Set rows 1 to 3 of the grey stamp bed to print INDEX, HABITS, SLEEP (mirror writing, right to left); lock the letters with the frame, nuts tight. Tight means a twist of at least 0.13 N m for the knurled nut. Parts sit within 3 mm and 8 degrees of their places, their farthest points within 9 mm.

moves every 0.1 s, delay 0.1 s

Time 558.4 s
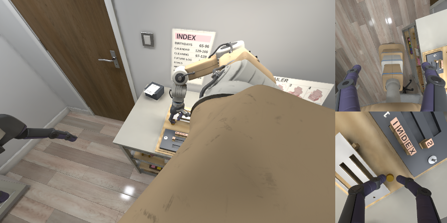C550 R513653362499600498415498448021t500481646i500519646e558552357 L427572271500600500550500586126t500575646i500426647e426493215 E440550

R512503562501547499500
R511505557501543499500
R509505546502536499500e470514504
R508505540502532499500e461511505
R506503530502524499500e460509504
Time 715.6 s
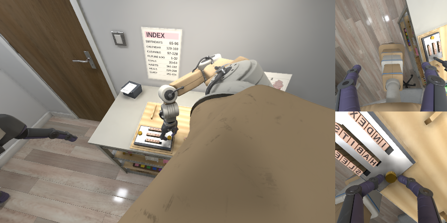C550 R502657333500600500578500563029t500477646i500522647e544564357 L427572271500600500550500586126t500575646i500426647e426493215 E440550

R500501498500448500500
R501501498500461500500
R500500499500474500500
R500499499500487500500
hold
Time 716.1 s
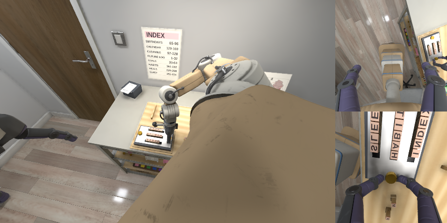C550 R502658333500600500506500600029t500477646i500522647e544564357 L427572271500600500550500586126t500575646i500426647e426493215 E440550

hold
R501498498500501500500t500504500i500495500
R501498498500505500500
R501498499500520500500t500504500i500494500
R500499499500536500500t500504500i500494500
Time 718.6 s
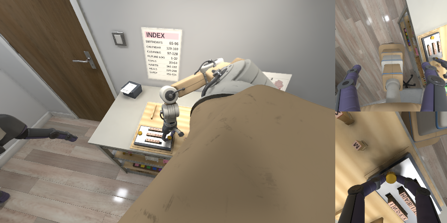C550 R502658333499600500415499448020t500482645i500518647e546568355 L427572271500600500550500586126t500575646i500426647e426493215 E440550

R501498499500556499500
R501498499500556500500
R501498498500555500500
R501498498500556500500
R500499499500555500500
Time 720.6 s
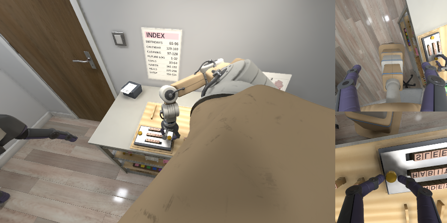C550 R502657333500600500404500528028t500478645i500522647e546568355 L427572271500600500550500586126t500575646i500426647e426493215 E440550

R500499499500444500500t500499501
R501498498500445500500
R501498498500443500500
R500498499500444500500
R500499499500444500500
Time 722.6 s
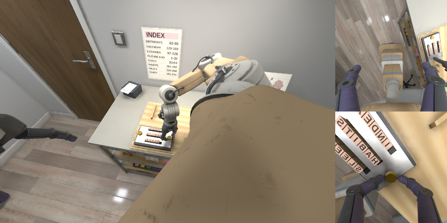C550 R502657333500600500571500571029t500477646i500523647e544564357 L427572271500600500550500586126t500575646i500426647e426493215 E440550

R500500498500448500500
R500501499500460500500
R500500499500473500500
R500499498500487500500
hold
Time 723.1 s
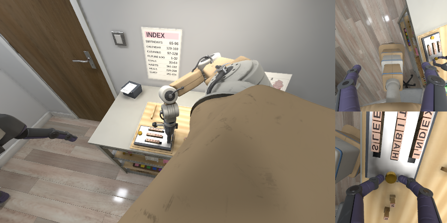C550 R502658333500600500505500600029t500477646i500523647e543564357 L427572271500600500550500586126t500575646i500426647e426493215 E440550

hold
R500498499501502500500t500505500i500494500
R500498499501506500500
R501499499500520501500t500505500i500494500
R501499499500536501500t500501500
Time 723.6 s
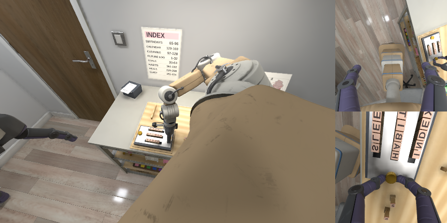C550 R502658333500600500511500599022t500481646i500519647e543564357 L427572271500600500550500586126t500575646i500426647e426493215 E440550

R501499499500547500500t500504499i500494498
R500499498500553500500t500507497i500490496e498500500
R500498498500554500500t500510496i500486494
R500498499500556500500
R501499499500555500500i500486495
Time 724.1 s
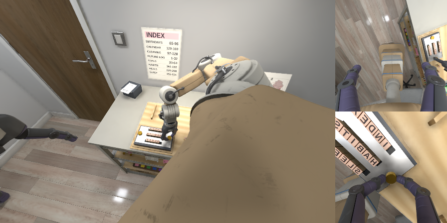C550 R502658333500600500586500550020t500482646i500518647e544564357 L427572271500600500550500586126t500575646i500426647e426493215 E440550

R500498499500555500500t500509497
R500498499500555500500
R500498499500556500500
R500498499500556500500
R500498499500555500500
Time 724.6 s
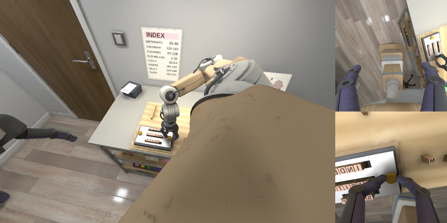C550 R502658333499600500587500450019t500482646i500518647e545565356 L427572271500600500550500586126t500575646i500426647e426493215 E440550

R500498499500554500500
R501499499500555499500
R501499499500556499500
R500498498501556500500
R500498498501556500500
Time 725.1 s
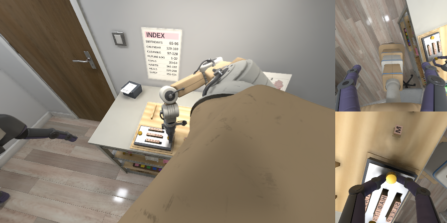C550 R502658333500600500501500400019t500482646i500518647e545567356 L427572271500600500550500586126t500575646i500426647e426493215 E440550

R501498499500556500500e499499500
R501498499500556500500
R500499499500556500500
R500499499500555500500
R501498499500555500500
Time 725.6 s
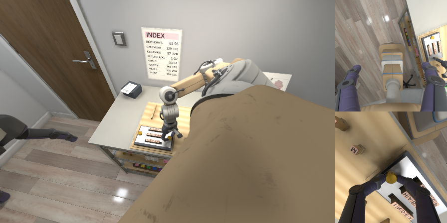C550 R502659333500600500414500449019t500482646i500518647e545568355 L427572271500600500550500586126t500575646i500426647e426493215 E440550

R501498498500555500500
R500498499500555500500
R500499499500555500500
R500498499501554500500
R500498498501554500500
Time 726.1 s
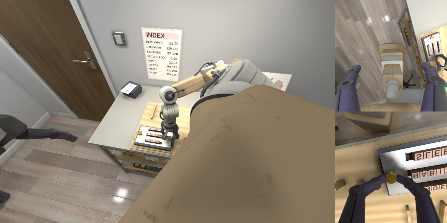C550 R502659333500600500419500558019t500482646i500518647e546570354 L427572271500600500550500586126t500575646i500426647e426493215 E440550

R500499498500552501500
R501498499500541501500
R500498499500526500500e503507496
R500499499500513500500
hold
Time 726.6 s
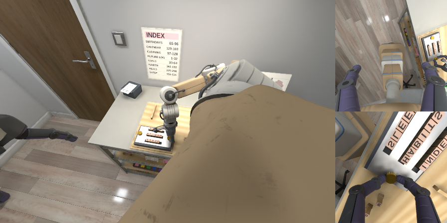C550 R502659333500600500468500595019t500482646i500518647e548571353 L427572271500600500550500586126t500575646i500426647e426493215 E440550

hold
Rt500507498i500490497
R500498499500496500500t500502499i500496499
R501497499500482500500t500499500i500501500e497495503
R501496498501467500500t500497500i500503500
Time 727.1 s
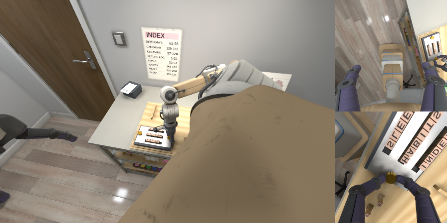C550 R502658333500600500459500591021t500481646i500518647e548571353 L427572271500600500550500586126t500575646i500426647e426493215 E440550

R500496498501454500500t500496500i500504500e494492505
R500496498500447500500e495491505
R500497499500445500500i500503500e497494503
R501498499500445500500
R501499499500444499500
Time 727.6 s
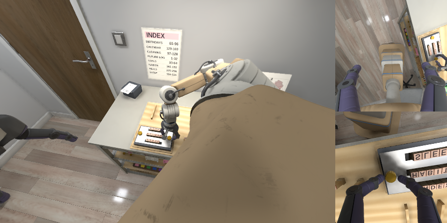C550 R502658333500600500404499529029t500477646i500522647e546568355 L427572271500600500550500586126t500575646i500426647e426493215 E440550

R500499498500444500500
R500498498500445500500
R501498498500444500500i500499500
R500498498500444500500
R500498499500444500500i500499499
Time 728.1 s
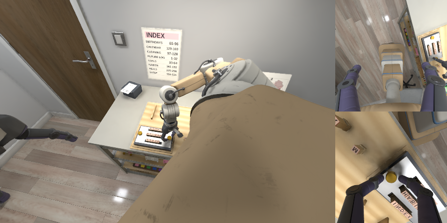C550 R502658333500600500428500431030t500477646i500523647e546567355 L427572271500600500550500586126t500575646i500426647e426493215 E440550

R500498499500445500500
R500499499501444500500
R501499499501444500500
R501498498500444500500
R500498498500444500500
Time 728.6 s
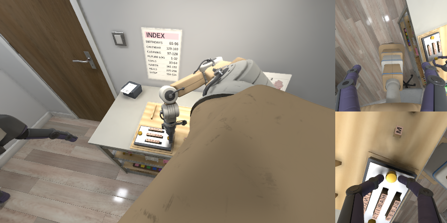C550 R502658333500600500523500403029t500477646i500522646e545567356 L427572271500600500550500586126t500575646i500426647e426493215 E440550

R500498499500444500500
R500499499500445500500
R501499499500444500500e497495503
R501498499500445500500
R500498499500444500500
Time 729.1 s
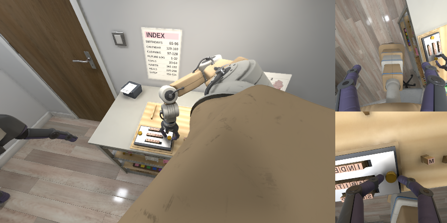C550 R502658333500600500596500472029t500477646i500522646e544565356 L427572271500600500550500586126t500575646i500426647e426493215 E440550

R501498498500444500500
R500498498500444501500
R500498499500444501500
R501499499500444500500
R501500499501444500500
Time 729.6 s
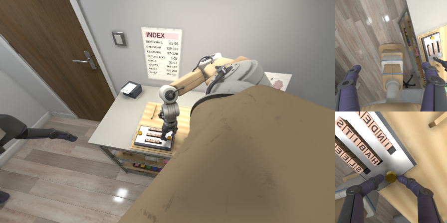C550 R502657333500600500572500569029t500477646i500522646e544564357 L427572271500600500550500586126t500575646i500426647e426493215 E440550

R500501498500447500500
R500500498500460500500
R500500499500474500500
R500499499500487500500
hold
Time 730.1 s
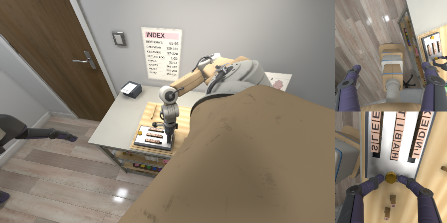C550 R502658333500600500506500600029t500477646i500522646e543564357 L427572271500600500550500586126t500575646i500426647e426493215 E440550

hold
Rt500505500i500496500
R501499499500505500500
R501499499501519500500t500505500i500496500
R501498499501535500500i500496500
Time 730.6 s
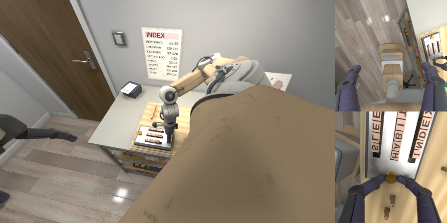C550 R502658333500600500511500599023t500480646i500519646e543564357 L427572271500600500550500586126t500575646i500426647e426493215 E440550

R500498498500546500500t500501499i500500501
R500499499500552500500t500505498i500495498
R500499499500554500500t500508497i500490496
R501498499500555500500t500510497i500487495
R501498499501555500500
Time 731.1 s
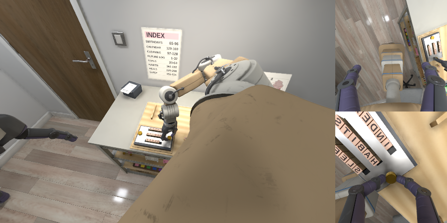C550 R502658333500600500590500544020t500481646i500518646e544565356 L427572271500600500550500586126t500575646i500426647e426493215 E440550

R500498499501554500500e499499501
R500498499500555500500
R501498499500554500500
R501499499500555500500
R500499499500554500500
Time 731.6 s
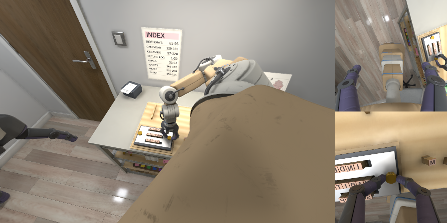C550 R502658333500600500589500455020t500482646i500518646e544565356 L427572271500600500550500586126t500575646i500426647e426493215 E440550

R501498498500555500500
R501498499501555500500
R501499499500553500500
R500498498500555500500
R500498498500554500500
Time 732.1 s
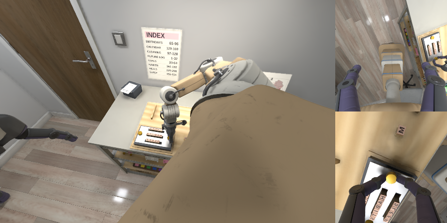C550 R502659333499600500508500400020t500482646i500518646e546567356 L427572271500600500550500586126t500575646i500426647e426493215 E440550

R500499498500555500500
R501498499500554500500
R501498499500555500500
R500499498500554500500
R500498498500554500500
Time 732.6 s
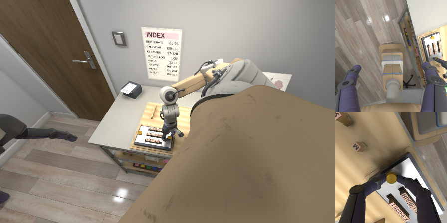C550 R502659333500600500413500450019t500482646i500518646e546568355 L427572271500600500550500586126t500575646i500426647e426493215 E440550

R500498499500554500500e500499501
R500498499500555500500
R500498499500556500500
R500499498500555500500
R500498499500554501500
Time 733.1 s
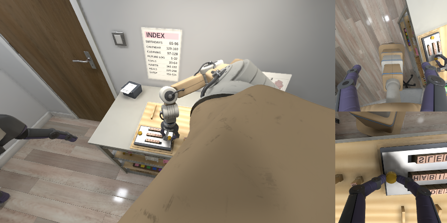C550 R502659333500600500408500539020t500482646i500518646e546569354 L427572271500600500550500586126t500575646i500426647e426493215 E440550

R500498499500552501500
R501499499500539500500
R500499499501525500500
R500498499501512500500
R500498498500504500500
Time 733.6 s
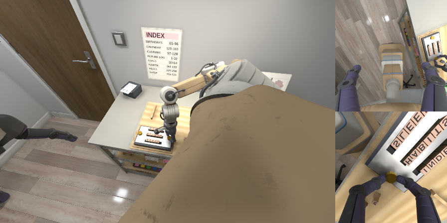C550 R502659333500600500456500590020t500482646i500518646e547570354 L427572271500600500550500586126t500575646i500426647e426493215 E440550

hold
hold
R498498498500507500500
R498498498500513500500e503509495
R499498498500510501500
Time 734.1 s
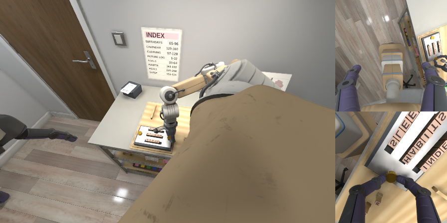C550 R502659333500600500467500594020t500482646i500518646e547571353 L427572271500600500550500586126t500575646i500426647e426493215 E440550

hold
R500499499
hold
Rt500507498i500491497
Rt500502499i500497499
R500498499500498500500t500499500i500501500
R500497499500488500500t500497500i500503500
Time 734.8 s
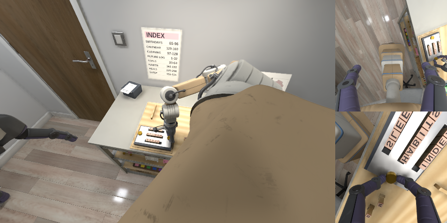C550 R502659333499600500470500595020t500481646i500518646e548572352 L427572271500600500550500586126t500575646i500426647e426493215 E440550

R500497499501476500500t500497500i500504500e495493505
R501497498501463500500
R501496498500454500500i500501500
R501497498500451499500t500499500e497495503
R500498499500450499500i500501500
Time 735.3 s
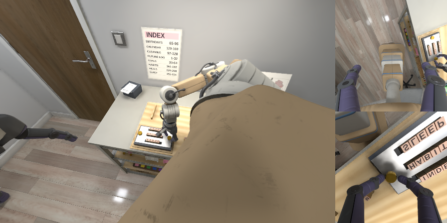C550 R502658333499600500426499568028t500478646i500522646e547569354 L427572271500600500550500586126t500575646i500426647e426493215 E440550

R500499499500451500500
R501499499500451500500
R501500499500451500500
R500501498500453500500
R500501498500465500500
